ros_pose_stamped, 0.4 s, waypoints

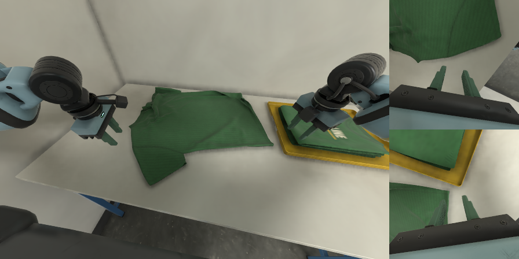R 571 -293 131, 11 -1 -99, -87 -49 -9, 38. L 453 314 134, 17 0 -99, -98 -14 -17, 38. Base. Head 9 46. Camera 212 12 456, 69 11 -72, 15 -99 0
right_pose: {position: {x: 0.5713, y: -0.2931, z: 0.1308}, orientation: {x: -0.861, y: 0.505, z: -0.050, w: 0.026}}
right_gripper: {position: 0.0381}
left_pose: {position: {x: 0.4527, y: 0.3144, z: 0.1345}, orientation: {x: -0.753, y: 0.652, z: -0.066, w: 0.055}}
left_gripper: {position: 0.0384}
base: {forward: 0.0000, left: 0.0000, turn_left: 0.000}
head: {pan: 0.152, tilt: 0.798}

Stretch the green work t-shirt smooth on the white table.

right_pose: {position: {x: 0.6285, y: -0.2569, z: 0.0482}, orientation: {x: -0.777, y: 0.630, z: -0.002, w: -0.005}}
left_pose: {position: {x: 0.3884, y: 0.1898, z: 0.0512}, orientation: {x: -0.731, y: 0.683, z: -0.003, w: 0.001}}
